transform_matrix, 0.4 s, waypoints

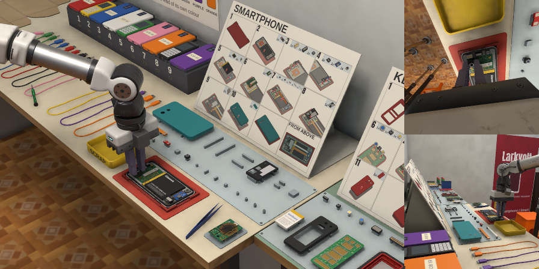R 676 -32 31, 0 0 -100, 96 -27 0, 13. Camera -232 -897 949, 67 49 -56, 57 -82 -5
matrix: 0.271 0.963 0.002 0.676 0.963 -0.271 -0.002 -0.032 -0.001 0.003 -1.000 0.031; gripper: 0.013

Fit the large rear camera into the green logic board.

matrix: 0.279 0.960 0.005 0.677 0.960 -0.279 0.007 -0.031 0.008 0.002 -1.000 0.026; gripper: 0.000
